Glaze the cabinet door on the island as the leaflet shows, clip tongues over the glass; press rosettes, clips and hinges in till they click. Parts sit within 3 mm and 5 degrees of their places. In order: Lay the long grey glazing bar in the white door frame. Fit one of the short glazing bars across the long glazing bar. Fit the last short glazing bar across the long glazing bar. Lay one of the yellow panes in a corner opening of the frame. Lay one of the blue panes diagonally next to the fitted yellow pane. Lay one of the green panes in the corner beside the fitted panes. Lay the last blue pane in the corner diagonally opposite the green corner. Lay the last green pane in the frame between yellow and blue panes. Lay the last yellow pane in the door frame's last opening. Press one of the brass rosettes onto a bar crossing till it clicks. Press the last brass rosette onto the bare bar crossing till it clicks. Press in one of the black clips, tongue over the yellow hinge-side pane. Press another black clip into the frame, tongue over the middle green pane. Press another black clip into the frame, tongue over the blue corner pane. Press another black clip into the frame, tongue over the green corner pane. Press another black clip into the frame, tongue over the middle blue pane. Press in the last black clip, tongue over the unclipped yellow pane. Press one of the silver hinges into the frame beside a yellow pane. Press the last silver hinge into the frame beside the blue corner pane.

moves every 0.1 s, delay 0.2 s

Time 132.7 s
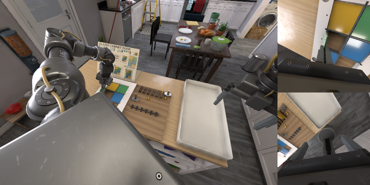C550 R578581293500600500567500426110e581478234 L427658396465593507588536468004e413555365 E548550

L500499499
hold
hold
hold
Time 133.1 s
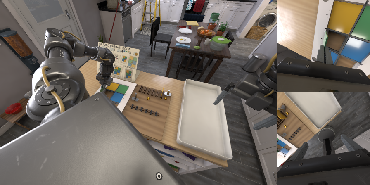C550 R578581293500600500567500426110e581478234 L427658396465593508588536468004e412555365 E548550

hold
hold
hold
L502499501
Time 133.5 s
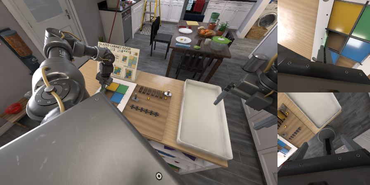C550 R578581293500600500567500426110e581478234 L427658396465593507588536468004e412555365 E548550

L503499501
L502501501
L501503500
L500504500
